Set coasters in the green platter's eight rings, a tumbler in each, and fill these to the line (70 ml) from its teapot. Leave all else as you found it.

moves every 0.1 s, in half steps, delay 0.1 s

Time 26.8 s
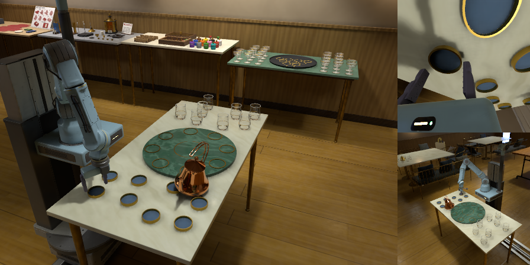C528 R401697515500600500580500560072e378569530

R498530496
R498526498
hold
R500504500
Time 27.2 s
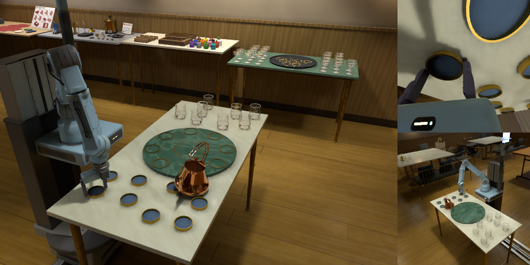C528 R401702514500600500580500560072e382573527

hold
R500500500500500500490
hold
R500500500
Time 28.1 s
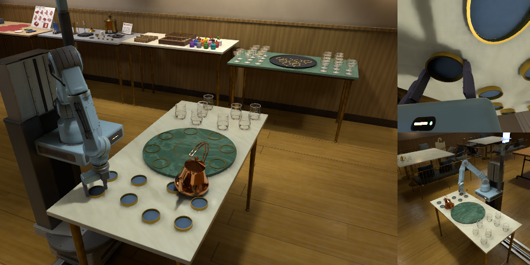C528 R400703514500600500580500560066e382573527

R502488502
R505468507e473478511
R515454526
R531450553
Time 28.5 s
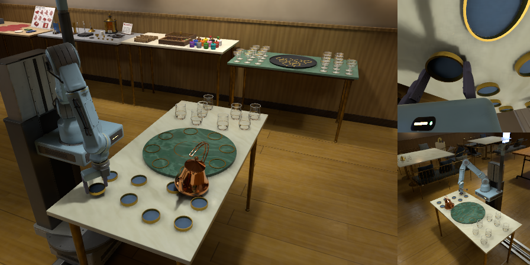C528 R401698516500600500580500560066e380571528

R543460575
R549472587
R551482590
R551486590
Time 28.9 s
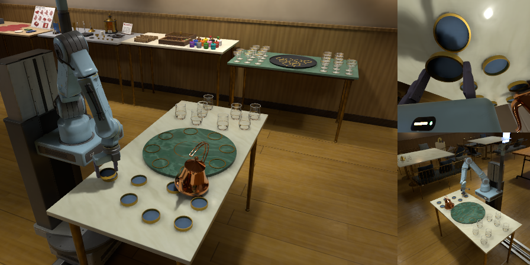C528 R411691532500600500580500560066e384563541

R550490593
R550492595
R548494593
R546496595
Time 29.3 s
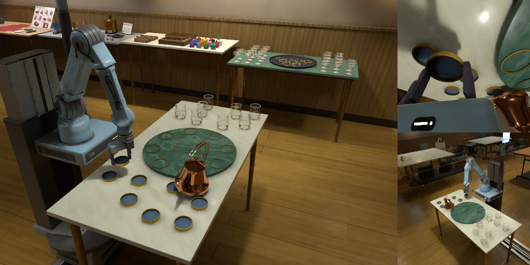C528 R422689552500600500580500560066e395560555

R546498597e537500558
R546498595e535502556
R546498595e533504558
R546500595e532506561
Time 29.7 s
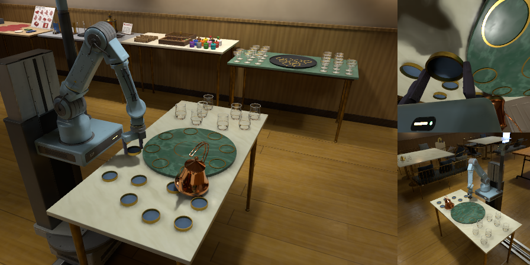C528 R432688572500600499580500560066e404560569

R546500595502500500500e532508561
R546500593e529510557
R546500593e529514555
R548502595
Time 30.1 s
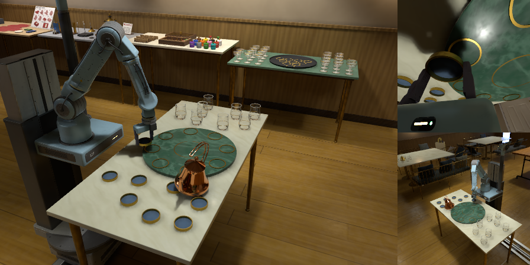C528 R442688593500600500580500559066e410562582

R550504593
R550506593
R551506588
R552510582
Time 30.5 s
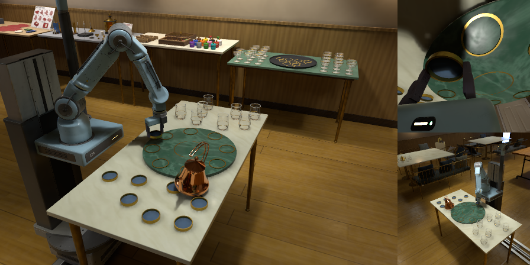C528 R452689613500600500580500559066e417566594

R547512569
R535512552
R520508528
R507504509
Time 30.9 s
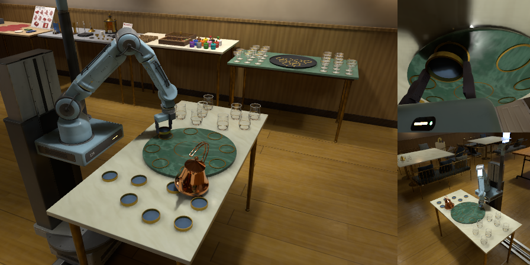C528 R461692626500600500580500560066e422572603

hold
hold
hold
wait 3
R503518496
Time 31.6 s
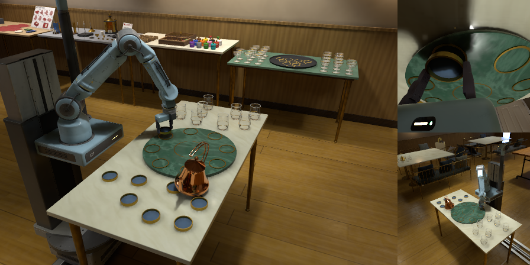C528 R462692627500600500580500560066e423572604

R505534493
R503534496
R500524500500500500510
R502512502
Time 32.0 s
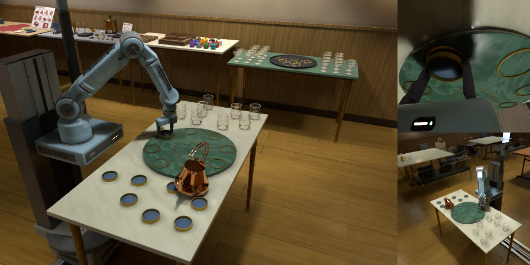C528 R462697626500600500580500560066e426576605

hold
R502502500
R500496500
R500476498e490486485
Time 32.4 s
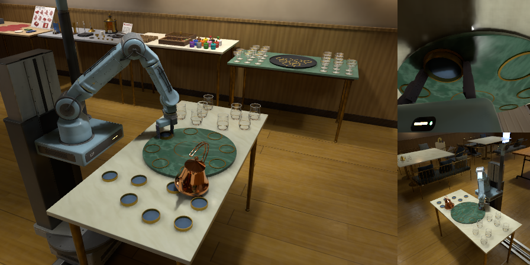C528 R463699626500600500580500560072e427577605

R497456488
R490456455
R483470424
R480490404
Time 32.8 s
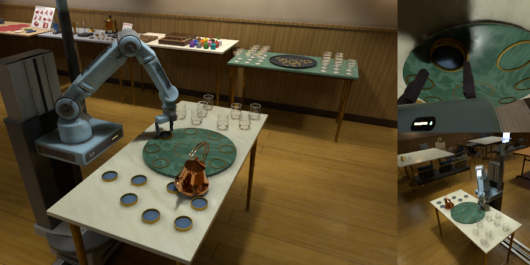C528 R462692622500600500580500560072e423572600

R477506398
R477508396
R477502394
R477494396
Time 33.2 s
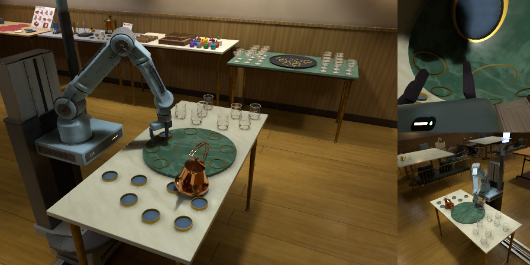C528 R457691600500600500580500560072e420569587

R477490398
R477488396e465490428
R479488394e463494426
R477494394e465498432
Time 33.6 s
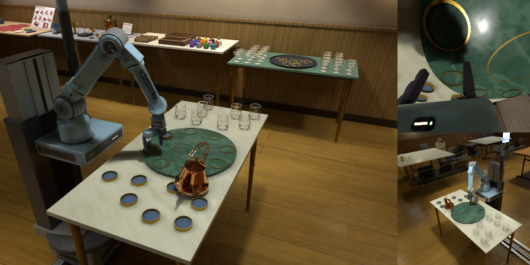C528 R452689578500600500580500560072e414566572

R477500396e472502435
R477512396e478512434
R477520398e482520434
R476526404e482524438
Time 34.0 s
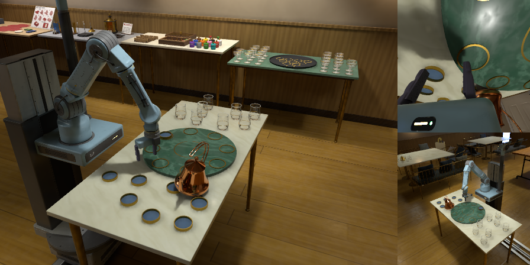C528 R447689555500600501580500560072e407567557

R477526410e485524441
R483522430e488522455
R488516451498500500500e490516469
R495508476e496508484
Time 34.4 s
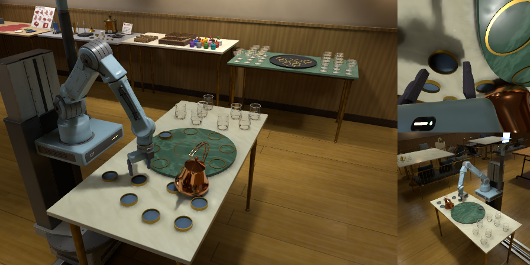C528 R442695536500600501580499560072e404572544

hold
hold
hold
hold
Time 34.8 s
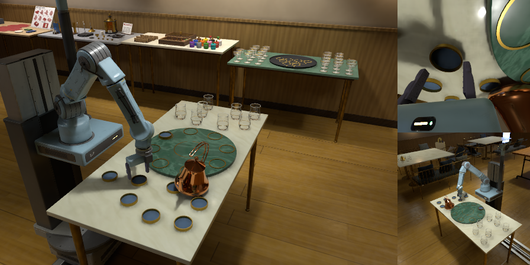C528 R442696533500600500580500560072e403573542

hold
R498516498
R498532496
R500536496
R500528498
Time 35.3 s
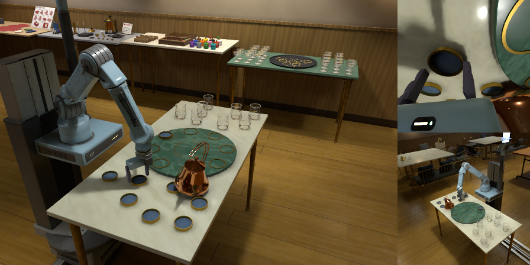C528 R441700533500600500580500560072e405576541

R500516500
hold
R500500500
R500500500500500500490
hold
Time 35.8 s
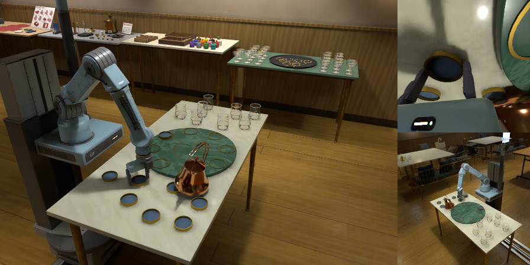C528 R441703533500600500580500560072e407578540

hold
hold
hold
hold
R500496500500500500490
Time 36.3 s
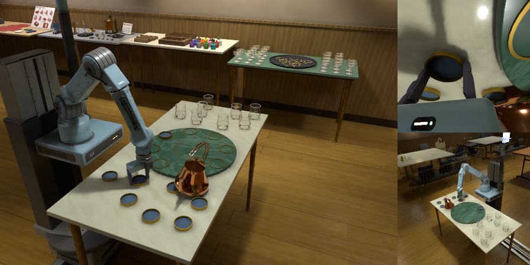C528 R441703533500600500580500560068e407578540

R503478506500498500500
R508460517500494500500
R520452546500484500500
R529454573500476500500
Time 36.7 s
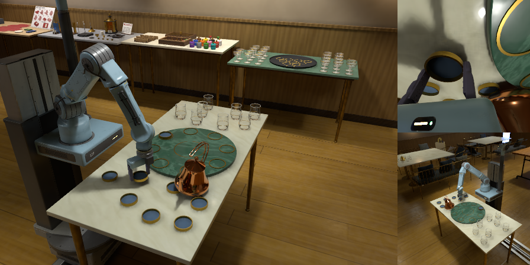C528 R443697535500600500578500562068e405575542

R537462590500470500500
R540470596500468500500
R540478596500466500500
R540480596500466500500
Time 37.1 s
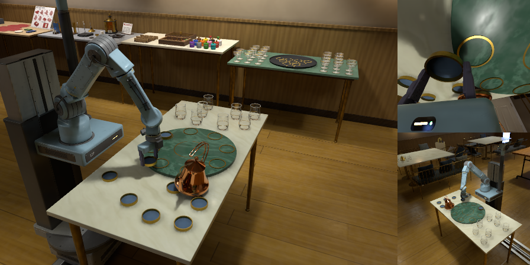C528 R451690555500600500562500578067e407569553

R542482596500468500500e523500538
R542484598500466500500e523504538
R540484596500466500500
R540486596502468500500
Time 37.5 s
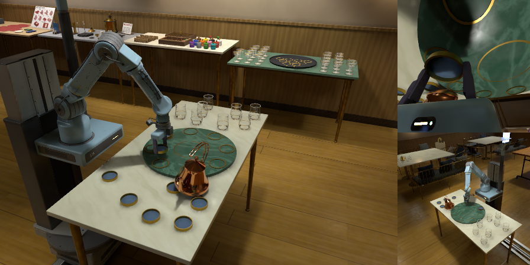C528 R461685578500600500537500593067e414569565

R538490596502468500500
R538498596500466500500
R536506598500466500500
R536514598500466500500
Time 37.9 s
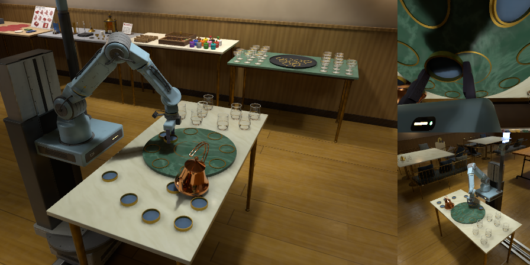C528 R468685596500600500516500599067e419571572

R536516600500466500500
R535514601500466500500e542538545
R534514599500468498500
R536512598500468498500
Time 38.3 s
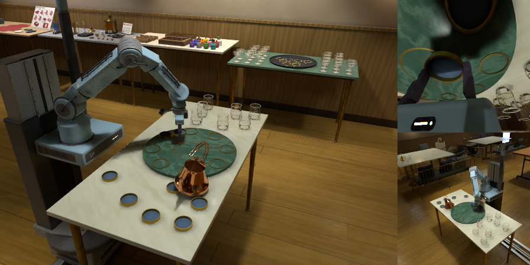C528 R476688618500600500490500600067e428579583

R534512597500468500500
R531512587500470500500
R524512568502476500500
R516510544502484500500
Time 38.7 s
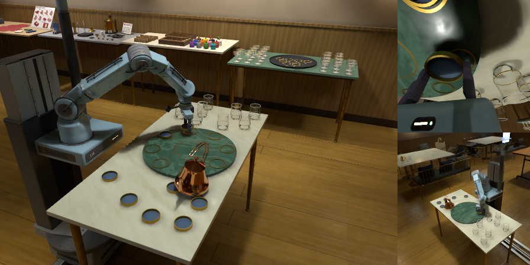C528 R483691638500600500468500595067e435587594

R509506521
hold
hold
hold
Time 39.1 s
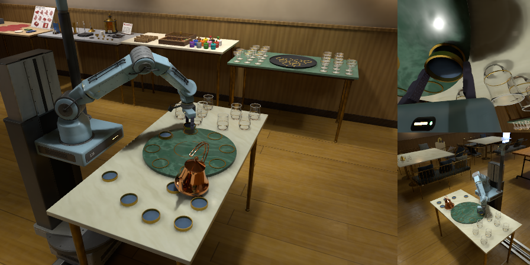C528 R485692642500600501463499593067e437591598

R504518500
R508536499
R506536499
R502524500498500498510
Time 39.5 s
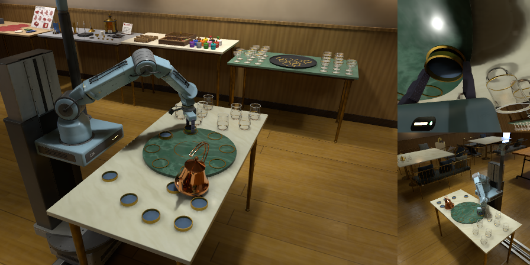C528 R486697642499600501464499593067e439595599

R498512502
R499504504500500500500
hold
R500496500
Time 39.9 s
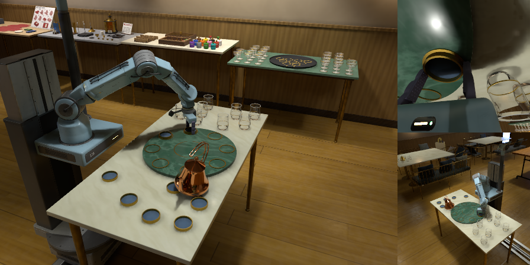C528 R486699642500600500463500593072e440595600

R497476494
R492458483e485470476
R480462452
R466478418
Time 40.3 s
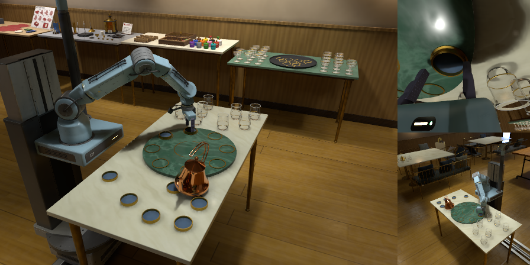C528 R484693640500600500463500593072e438592598

R458490400
R455498399
R457502398
R457502396e467472431
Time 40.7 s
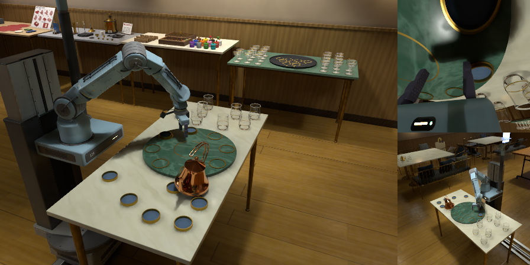C528 R475691619500600500463500593072e432583584

R457500398e466476434
R457500396e462478436
R455500397e460480438
R455502397e458482439
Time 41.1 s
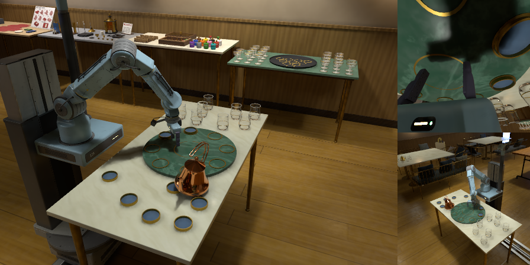C528 R466691596500600500463500593072e424577570

R457500398e458484441
R457500396e456486441
R457500396e454488441
R457500398e452492441
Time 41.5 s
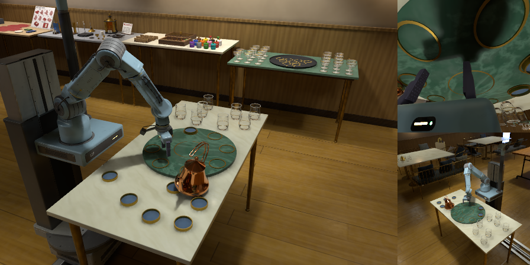C528 R456692574500600501464499593072e415574557

R455500399e451494442
R455502397e449498444
R457502396e447500444
R457502396e445504444
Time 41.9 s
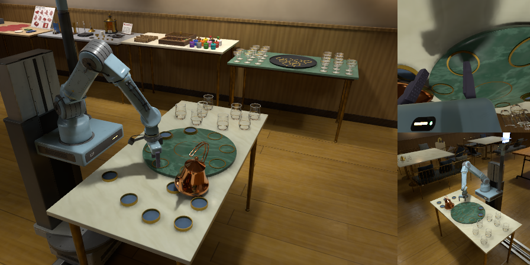C528 R447692552500600501463499593072e404573544

R455502397498500500500e445506446
R455502397
R457504396
R458506400
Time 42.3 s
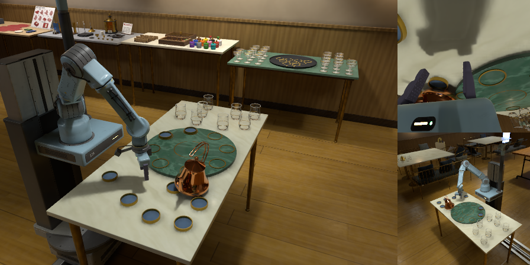C528 R437692530500600500463500593072e392574532

R458508402
R461512410
R471514429
R480512452
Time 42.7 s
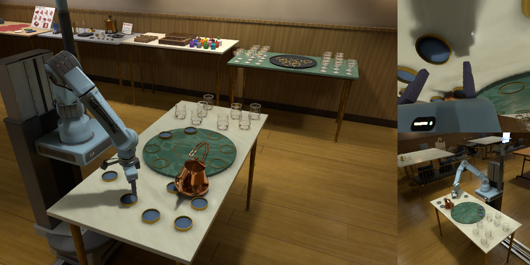C528 R428694510500600500463500593072e381578522

R489508475
hold
R500500500
hold
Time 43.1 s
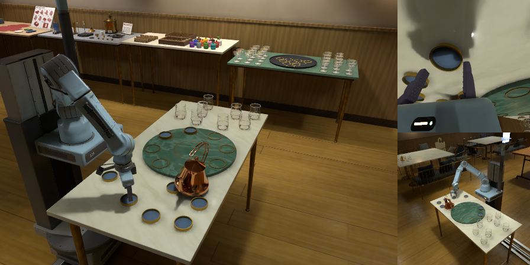C528 R426696505500600500463500593072e379580519

R500502500
R500516500
R498532498
R498536498
R500528498e506520487
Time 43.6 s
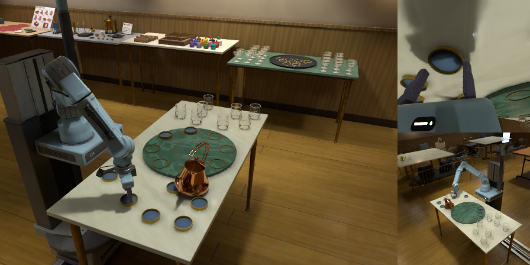C528 R426699505500600500463500593072e380582518

R500516500
hold
hold
R500500500500500500490
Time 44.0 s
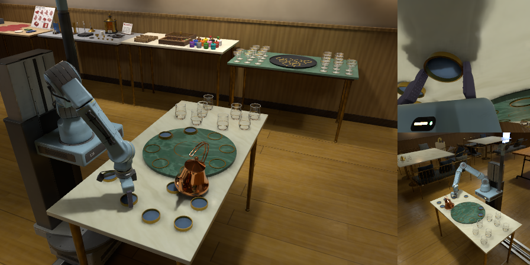C528 R426703505500600500463500593072e381585517

hold
hold
hold
hold
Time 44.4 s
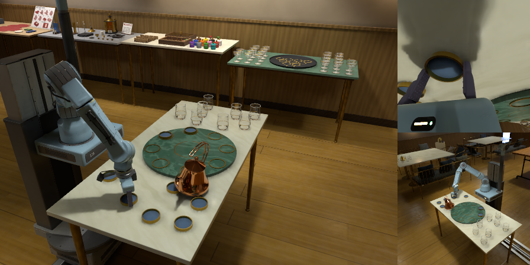C528 R426703505500600500463500593068e381585517

hold
R500496500500500500490
R505476505
R514456514500498500500
R535450538500496500500
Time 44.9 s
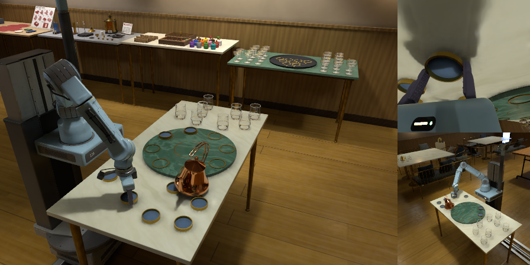C528 R427700506500600500463500593067e381584517

R556456564500496500500
R568466576500494500500
R573476582500494500500
R574484580500494500500
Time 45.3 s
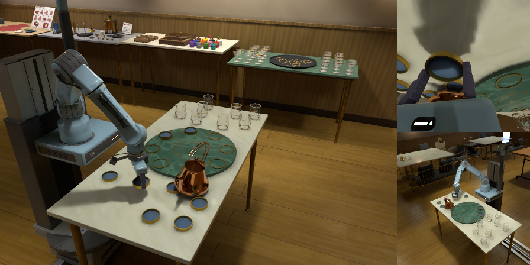C528 R441691521500600500459500591067e389577527

R578486581500494500500e554504532
R578488577500494500500
R580490577502492498500
R582492579502492498500
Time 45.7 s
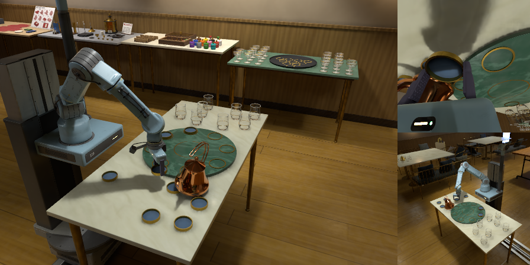C528 R456688536500600500456500590067e398578533

R582492575500494500500
R583494570500494500500
R585496570500494500500
R585498570500494500500
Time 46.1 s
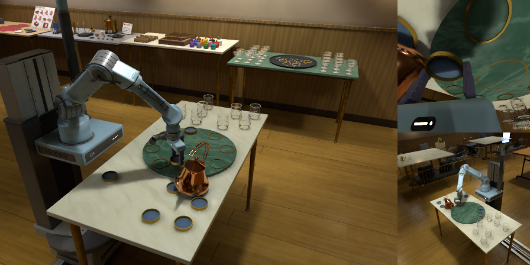C528 R474687552500600500451500587067e411581541

R585500572500492500500
R585500570500492498500e559542541
R587502568500494498500
R587504566500494500500
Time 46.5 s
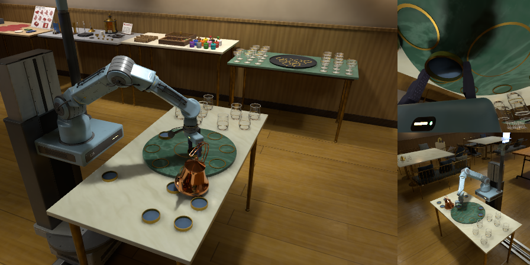C528 R492687567500600500446500584067e425589551

R587506568500494500500
R587508566500496498500
R584512564500496498500
R580514559500494500500
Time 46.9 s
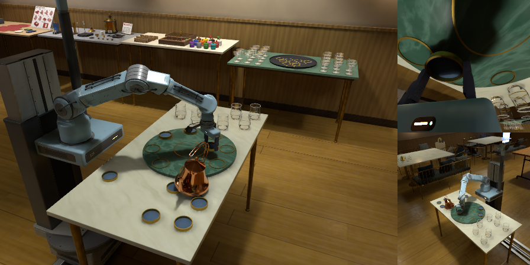C528 R511688581500600500443500582067e438601563

R573514553
R560510543500498498500
R549508534500498498500
R530504518
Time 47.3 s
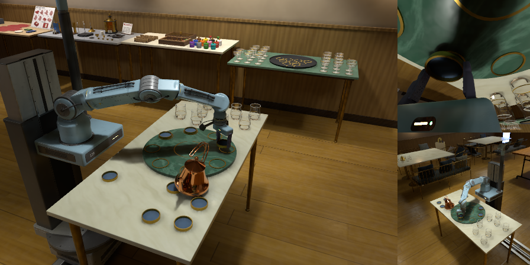C528 R526691592500600500441500581067e447618579

R513502508
hold
hold
R500504500
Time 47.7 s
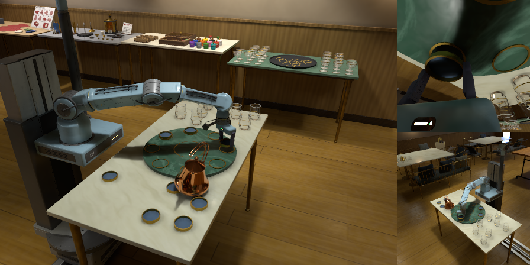C528 R528692594500600500441500581067e449624584

R502518498
R506534497
R504536498
R502526500500500500510
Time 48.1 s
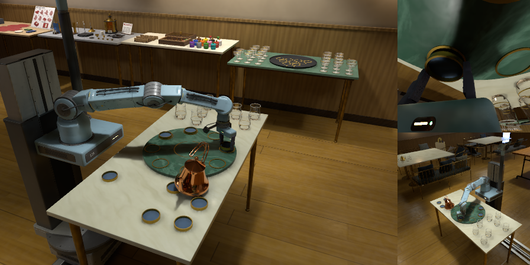C528 R529696594500600501441500581067e450627584

R498512500
hold
R498500502
R500496500
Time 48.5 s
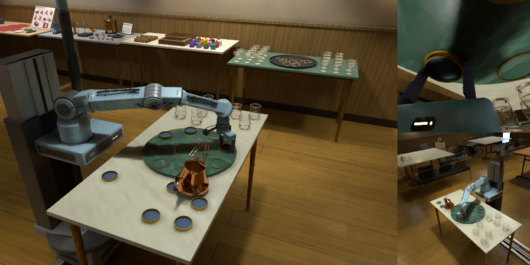C528 R529699594500600501441500581072e450629584

R496476499
R491456493
R473450479e481434458
R454458467e468416437
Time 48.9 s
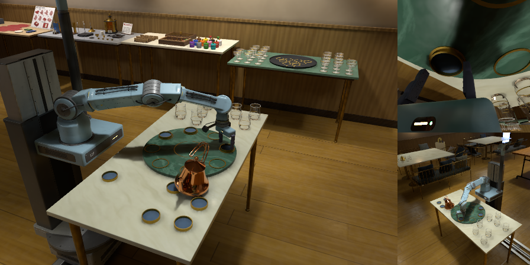C528 R527693593500600500441500581072e449624583

R436462455e459408428
R423468449e451410427
R418476442e445420428
R414482440e441426433
